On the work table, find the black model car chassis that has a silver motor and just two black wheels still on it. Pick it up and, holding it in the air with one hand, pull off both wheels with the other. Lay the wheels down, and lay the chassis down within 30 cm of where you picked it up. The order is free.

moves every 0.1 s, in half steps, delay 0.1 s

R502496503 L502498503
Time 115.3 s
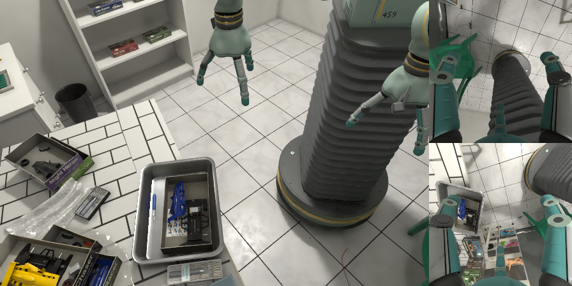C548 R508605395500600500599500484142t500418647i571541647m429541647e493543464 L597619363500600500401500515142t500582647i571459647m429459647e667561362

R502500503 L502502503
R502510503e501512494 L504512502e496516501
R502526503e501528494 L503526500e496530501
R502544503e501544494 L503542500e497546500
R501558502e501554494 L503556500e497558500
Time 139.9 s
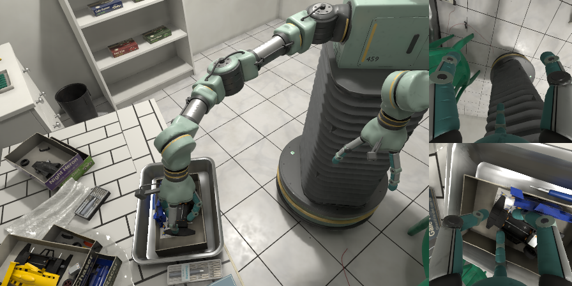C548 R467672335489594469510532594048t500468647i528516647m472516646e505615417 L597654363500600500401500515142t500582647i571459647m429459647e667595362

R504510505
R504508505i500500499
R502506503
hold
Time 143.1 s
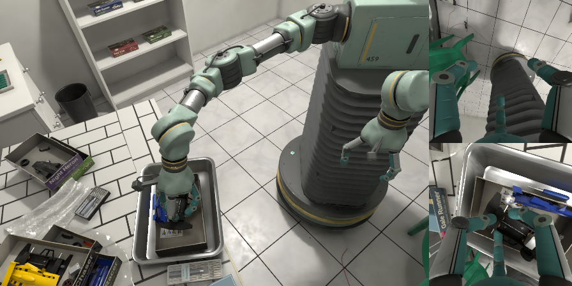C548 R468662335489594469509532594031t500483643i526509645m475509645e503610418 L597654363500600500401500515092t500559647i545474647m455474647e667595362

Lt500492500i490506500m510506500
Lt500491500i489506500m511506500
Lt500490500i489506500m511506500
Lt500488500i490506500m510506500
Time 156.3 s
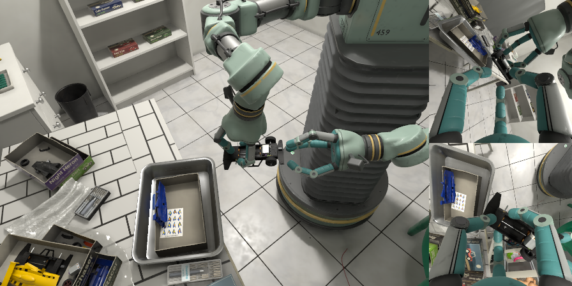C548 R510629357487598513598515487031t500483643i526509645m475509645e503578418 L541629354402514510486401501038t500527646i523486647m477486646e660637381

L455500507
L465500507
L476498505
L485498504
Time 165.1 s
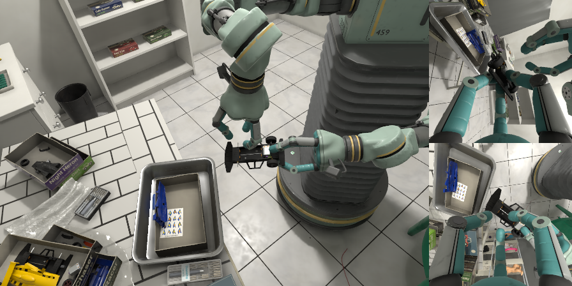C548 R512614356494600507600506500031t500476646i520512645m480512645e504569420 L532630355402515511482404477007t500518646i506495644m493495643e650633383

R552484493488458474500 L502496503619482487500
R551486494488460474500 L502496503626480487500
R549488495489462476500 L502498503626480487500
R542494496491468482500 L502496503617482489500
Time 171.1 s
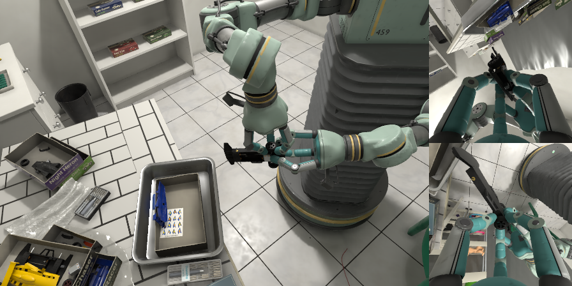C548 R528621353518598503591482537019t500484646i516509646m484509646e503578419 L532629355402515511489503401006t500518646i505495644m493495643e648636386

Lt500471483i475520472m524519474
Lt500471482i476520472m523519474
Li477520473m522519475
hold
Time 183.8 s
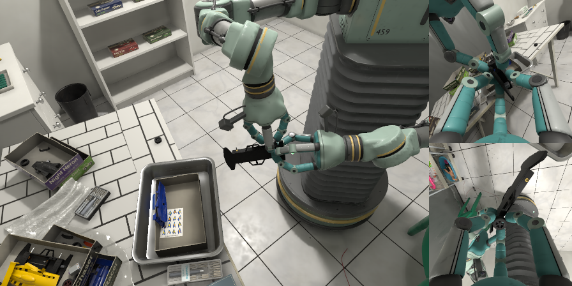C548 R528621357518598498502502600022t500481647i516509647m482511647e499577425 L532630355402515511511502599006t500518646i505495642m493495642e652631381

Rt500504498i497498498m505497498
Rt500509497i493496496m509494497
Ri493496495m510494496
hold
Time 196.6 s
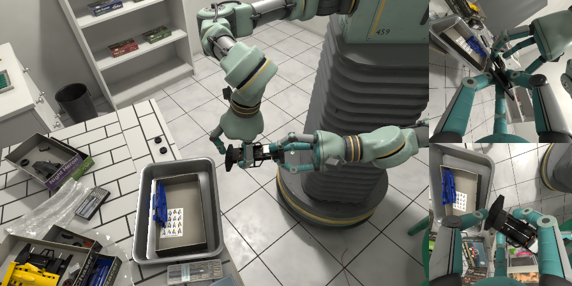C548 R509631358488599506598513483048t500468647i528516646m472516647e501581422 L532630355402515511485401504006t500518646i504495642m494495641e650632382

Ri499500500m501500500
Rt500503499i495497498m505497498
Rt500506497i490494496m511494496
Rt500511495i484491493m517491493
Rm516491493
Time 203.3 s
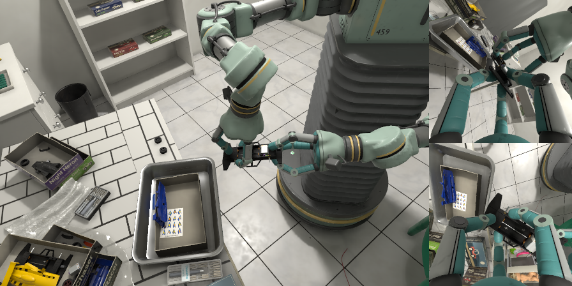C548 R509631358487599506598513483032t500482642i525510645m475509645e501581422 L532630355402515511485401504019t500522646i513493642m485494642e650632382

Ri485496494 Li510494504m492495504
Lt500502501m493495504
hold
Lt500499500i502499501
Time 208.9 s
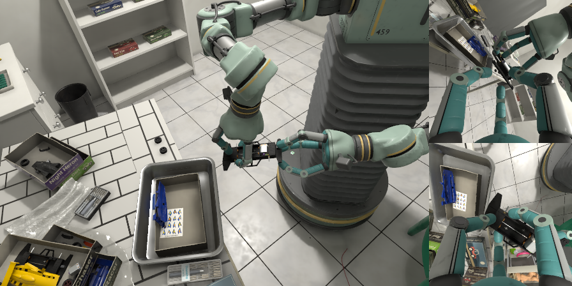C548 R509631358487599506598513483032t500482642i526509645m475509645e501581422 L538629354402515511485401504036t500526646i523487646m477487646e655634381

R489496496497486500500 L568486496
R480496493497476500500 L563488497
R470496490494466499500 L550488500
R463496488494458499500 L537490499
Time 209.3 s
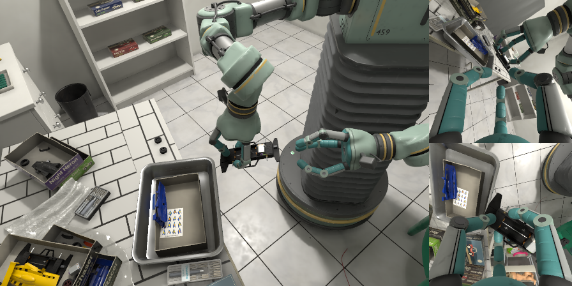C548 R506631356487599504599513491032t500482642i526509645m475509645e501581423 L548627353402515511485401504036t500526646i523487646m477487646e665637379

R461496485493454500500 L523494500
R458496484493452500500
R458498482493452500500
R457498483493450500500
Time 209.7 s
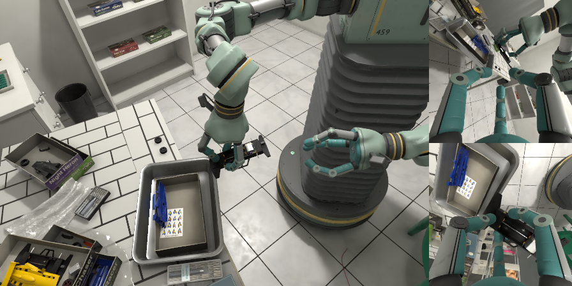C548 R499631353487599497598513516032t500482642i526509645m475509645e500581425 L551627352402515511485401504036t500526646i523487646m477487646e669637379

R458500482491450502500 L502496503
R457504483492450503500
R458508484491452504500
R458512484492452506500
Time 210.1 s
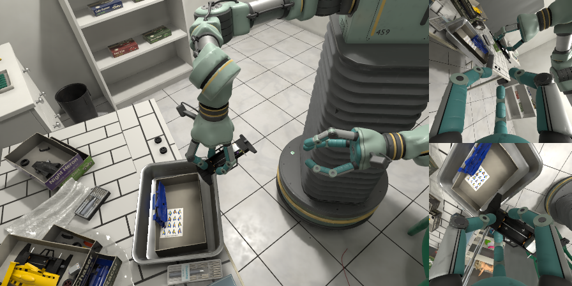C548 R492631350488599490590515542032t500482642i526509645m475509645e499581426 L551627353402515511485401504036t500526646i523487646m477487646e669637379

R458518484492452506500
R457522483493452508500
R458526482492452509500
R458528482492452509500
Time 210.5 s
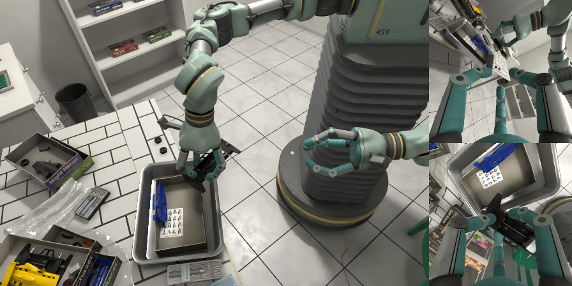C548 R485635347489598483575519563032t500482642i526509645m475509645e498583427 L551627353402515511485401504036t500526646i523487646m477487646e669637379

R458534484492452509500
R457536483493452510500
R458540484491452512500
R458542482491452512500
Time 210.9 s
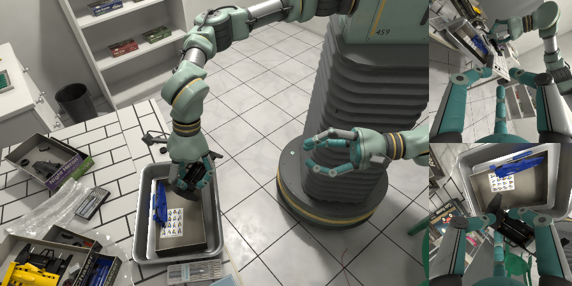C548 R477641344490597476554526580032t500482642i526509645m475509645e498586427 L551627353402515511485401504036t500526646i523487646m477487646e669637379

R458546484491452514500
R459548483491454514500
R465550487493460513500
R470548490493466510500
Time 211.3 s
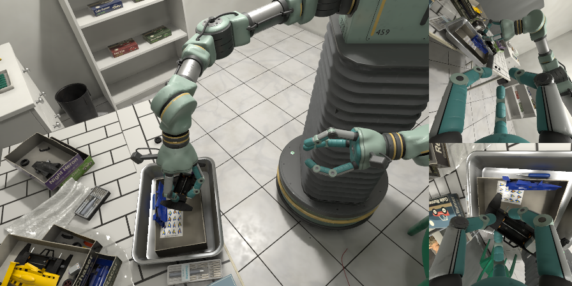C548 R470649340490595469529533590032t500482642i526509645m475509645e499590426 L551627353402515511485401504036t500526646i523487646m477487646e669637379

R480540493496476508500
R488532497496484505500
R496522498
R500512503
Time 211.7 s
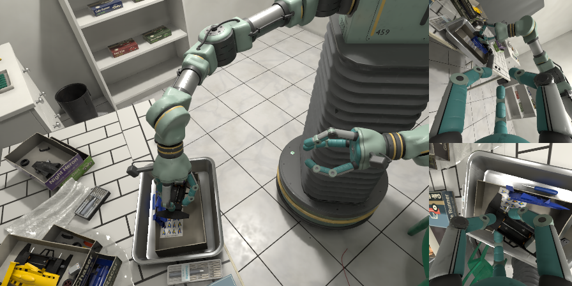C548 R466656339491593466515536592032t500482642i526509645m475509645e500595424 L551627353402515511485401504036t500526646i523487646m477487646e669637379

hold
R502500503
hold
hold
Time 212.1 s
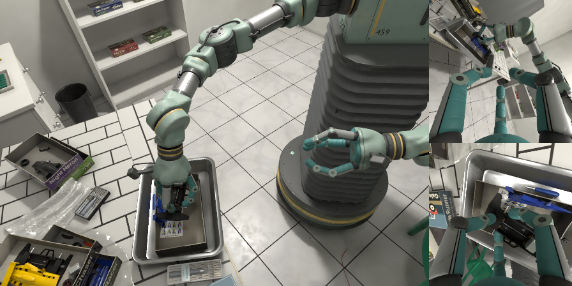C548 R466658339491593465515536592032t500482642i526509645m475509645e501596424 L551627353402515511485401504036t500526646i523487646m477487646e669637379

hold
hold
hold
R505494504
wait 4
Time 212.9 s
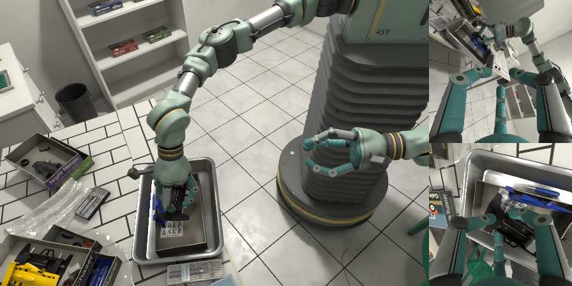C548 R466658338491593465515536592032t500482642i526509645m475509645e501596424 L551627353402515511485401504036t500526646i523487646m477487646e669637379

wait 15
R505500504
R507508502
R508520504501498502500
R510530503
R510540503501496502500
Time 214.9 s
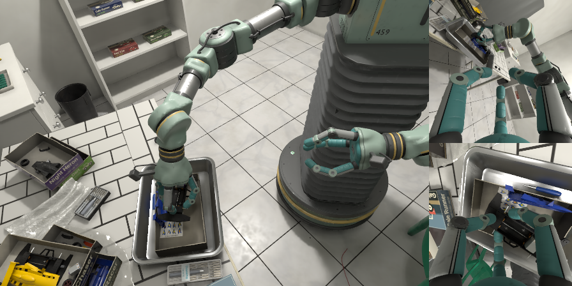C548 R467660338491593465514536592032t500482642i526509645m475509645e501597424 L551627353402515511485401504036t500526646i523487646m477487646e669637379

R508548504
R505548504500498503500
R504546505
R504538505
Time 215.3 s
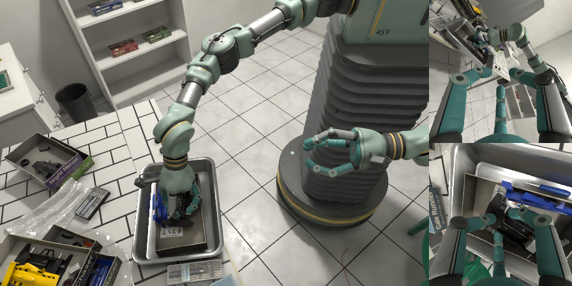C548 R468668339490593465512536593032t500482642i526509645m475509645e502600423 L551627353402515511485401504036t500526646i523487646m477487646e669637379

R501532504
R502522503
R502516503
R502510503
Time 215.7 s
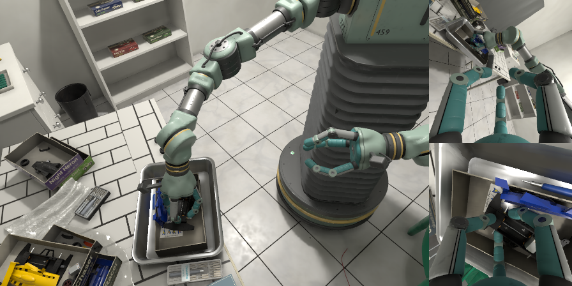C548 R467674339490593465512536593032t500482642i526509645m475509645e503604422 L551627353402515511485401504036t500526646i523487646m477487646e669637379

hold
hold
hold
Ri486496495m515495495
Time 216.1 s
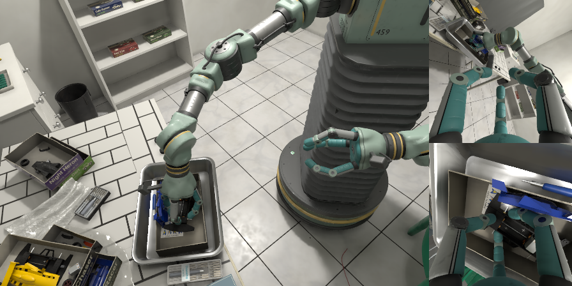C548 R467675339490593465512536593032t500482642i526509645m475509645e504605422 L551627353402515511485401504036t500526646i523487646m477487646e669637379

Rt500499500i487497495m513496495
R502498503t500494502i494500498m506500498
Rt500489504i500504501m499504501
Rt500488504i502505501m497505501
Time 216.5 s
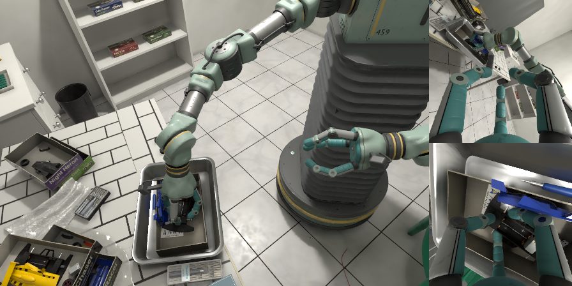C548 R467675339490593465512536593034t500479643i526509645m474508645e504605422 L551627353402515511485401504036t500526646i523487646m477487646e669637379

Rt500491502i502505501m498506501
Rt500496501i500505501m498506501
Ri499504501m499507501
Rm499508501
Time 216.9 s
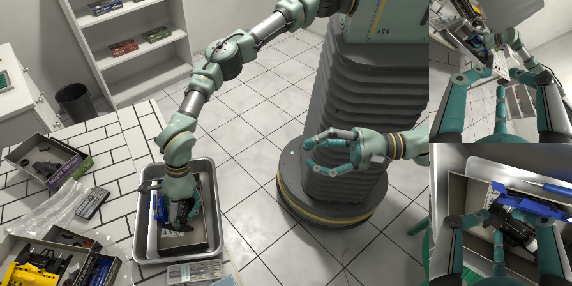C548 R467675339490593465512536593045t500469647i528515647m473511646e504605421 L551627353402515511485401504036t500526646i523487646m477487646e669637379

Rm499508501
Rm499508502
R504498505i498501500m499508502
Rt500499500i499501500m498508502
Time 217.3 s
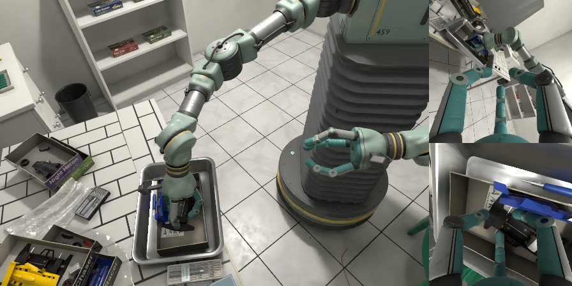C548 R467675339490593465512536593046t500469647i528516647m473514646e504604422 L551627353402515511485401504036t500526646i523487646m477487646e669637379

R504492505
R502486506i499500499m497508502
R501474504
R502460503i500500499m497506501
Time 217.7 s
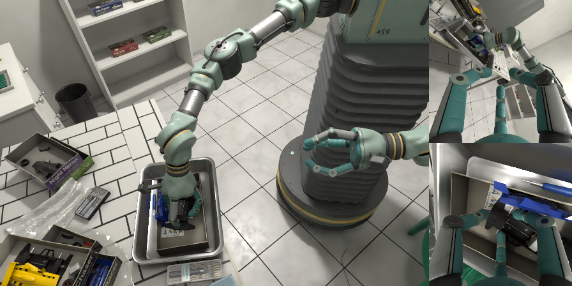C548 R467674339490593465512536593049t500468647i527517647m472519647e503604422 L551627353402515511485401504036t500526646i523487646m477487646e669637379

R501442502i501499500m499500500
R501430502499502498500m500495499
R495430504494510495500m501494499 L504496502
R488438504488518491500
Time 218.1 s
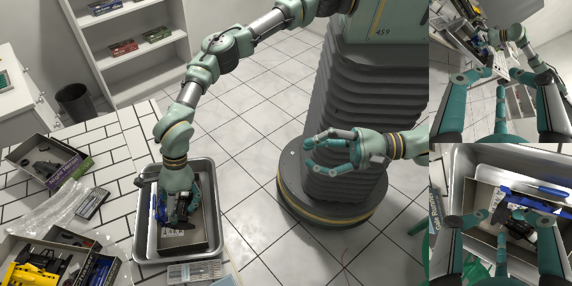C548 R467665339490593465513536592050t500468647i528516647m471519648e502600423 L551627353402515511485401504036t500526646i523487646m477487646e669637378

R478454504483526488500
R472470503479532486500
R468480504477538483500
R468486504475540484500
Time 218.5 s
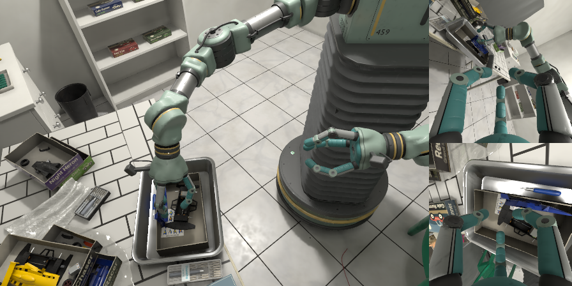C548 R463659339491590458529543586049t500468647i528516647m471517647e499598427 L551627353402515511485401504036t500526646i523487646m477487646e669637379

R465486504474540482500
R465488504474540482500
R465488504474540482500
R466488506475538484500
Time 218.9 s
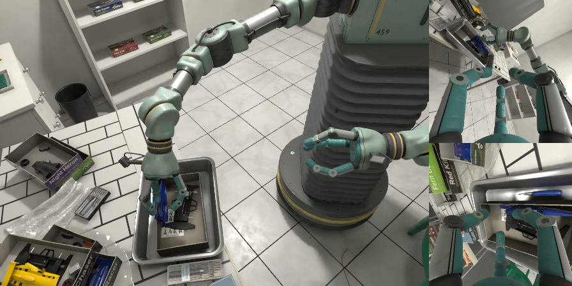C548 R457657339489585448551550570049t500468647i528516647m471517647e498600431 L551627353402515511485401504036t500526646i523487646m477487646e669637378

R474488505479534486500
R482490503484526489500
R490492503490516493500
hold
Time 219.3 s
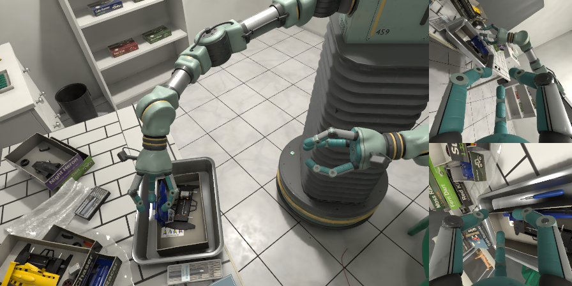C548 R452656339485579441566552554049t500468647i528516647m471517647e497601435 L551627353402515511485401504036t500526646i523487646m477487646e669637378

hold
hold
hold
R504500502
R504506502
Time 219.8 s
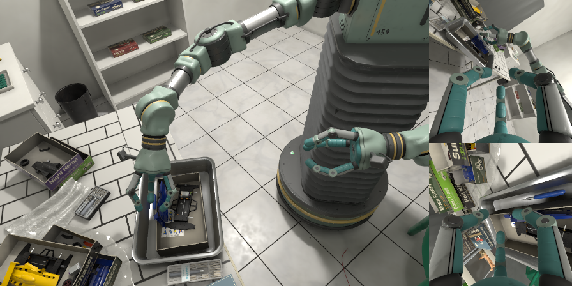C548 R451656339485579440568552552049t500468647i528516647m471517647e496602435 L551627352402515511485401504036t500526646i523487646m477487646e669637378

R507514502498502501500
R510518503
R514518505
R516512505
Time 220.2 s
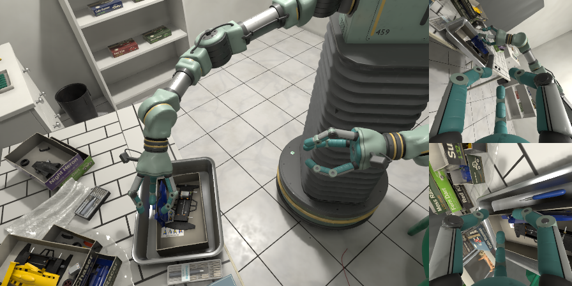C548 R452659339484578440568553551049t500468647i528516647m471517647e497603435 L551627352402515511485401504036t500526646i523487646m477487646e669637378

R519506505
R524502505
R524498505
R525496506
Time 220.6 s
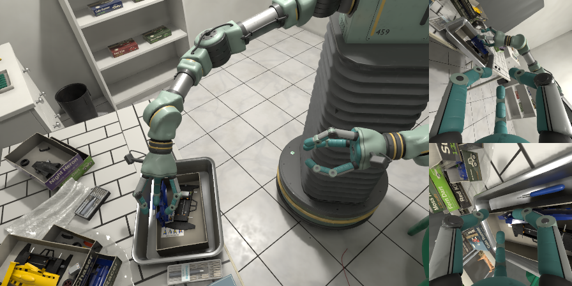C548 R455660339484578440568553551049t500468647i528516647m471517647e496604437 L551627353402515511485401504036t500526646i523487646m477487646e669637378

R524494505
R522494506
R519494505
hold
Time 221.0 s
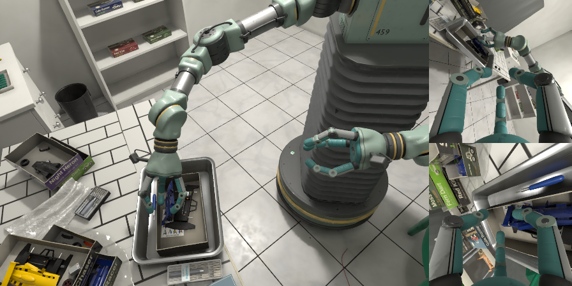C548 R458660340484578440568553551049t500468647i528516647m471517647e495603440 L551627353402515511485401504036t500526646i523487646m477487646e669637378

R511490504
R506486505
hold
hold
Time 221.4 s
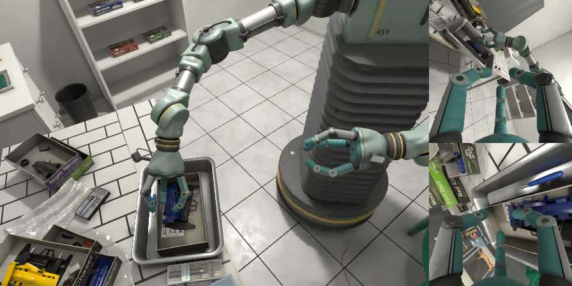C548 R459659340484578440568553551049t500468647i528516647m471517647e495603441 L551627352402515511485401504036t500526646i523487646m477487646e669637378

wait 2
R502488503
R503480508t500496500i503502500m497501500
R504466515t500488500i510506500m490506500
R508452524502498499500t500480500i517510500m483510500
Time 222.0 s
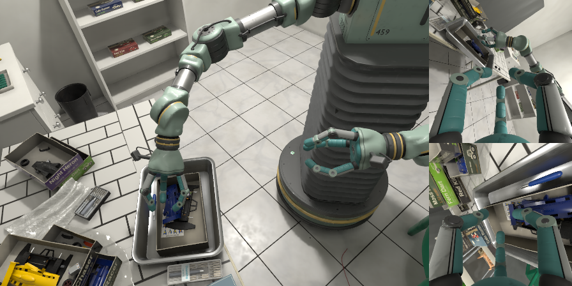C548 R459658340484578440568553551050t500467647i528517647m471517647e494602441 L551627352402515511485401504036t500526646i523487646m477487646e669637378

R518438539503500498500
R527428552508500497500
R540430565515502493500m496502499
R549434574523504490500i502501500
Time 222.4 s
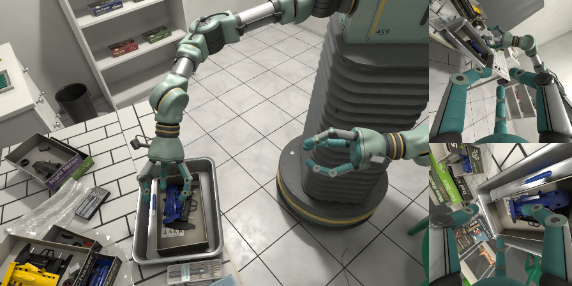C548 R461650345485579441568552552087t500448647i544526647m455526647e492597448 L551627353402515511485401504036t500526646i523487646m477487646e669637378

R553446576527506489500
R551456570530506490500
R543468556526506491500
R532476541520504493500
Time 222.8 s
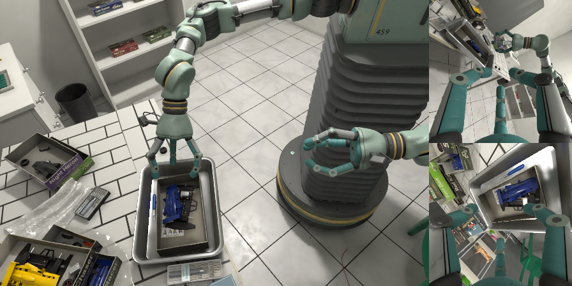C548 R469641357488587452572541556089t500447647i546526647m454526646e490591454 L551627353402515511485401504036t500526646i523487646m477487646e669637378

hold
R510492513
hold
hold
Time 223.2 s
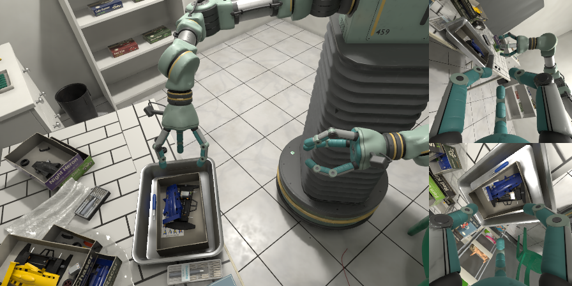C548 R472639362490591460575534557089t500447647i546526647m454526646e490589456 L551627353402515511485401504036t500526646i523487646m477487646e669637378

R504496502
hold
hold
hold
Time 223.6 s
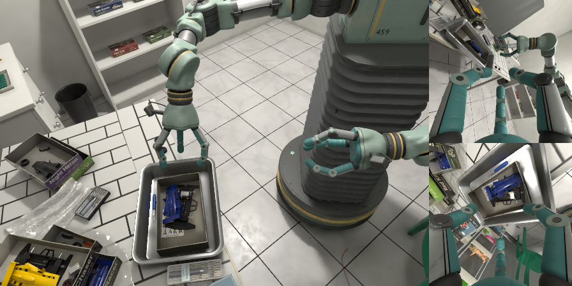C548 R473639362490591460574534558089t500447647i546526647m454526646e490589456 L551627353402515511485401504036t500526646i523487646m477487646e669637378

hold
R503498500
hold
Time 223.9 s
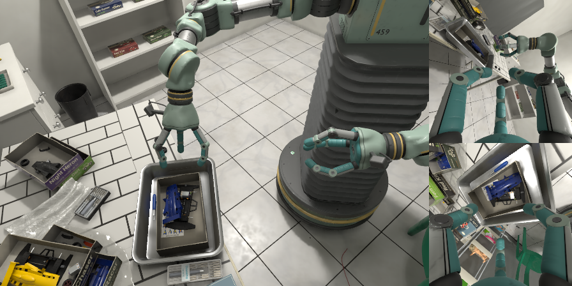C548 R473639362490591460574534558089t500447647i546526647m454526646e490589456 L551627353402515511485401504036t500526646i523487646m477487646e669637378

hold
hold
R501496502
done
